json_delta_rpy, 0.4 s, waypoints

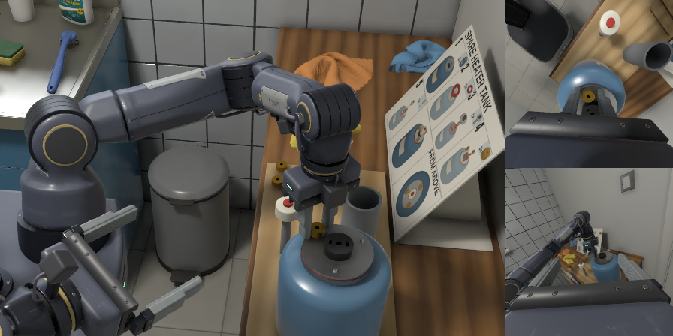R 299 -138 1173, 63 77 -14, 74 -64 -21, 110. L 490 111 983, 0 0 -100, 82 58 0, 33. Base. Camera 448 -664 1773, -6 75 -66, 100 10 2

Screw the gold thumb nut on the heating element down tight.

{"right": {"position": {"x": 0.2, "y": 0.5, "z": 0.1}, "rotation": {"roll": 0.0, "pitch": -0.1, "yaw": 0.0}}, "left": {"position": {"x": -0.6, "y": -0.3, "z": 2.3}, "rotation": {"roll": 0.0, "pitch": 0.1, "yaw": 1.5}, "grip": 0.33}, "base": {"forward": -0.1, "left": 0.0, "turn_left": 0.0}}
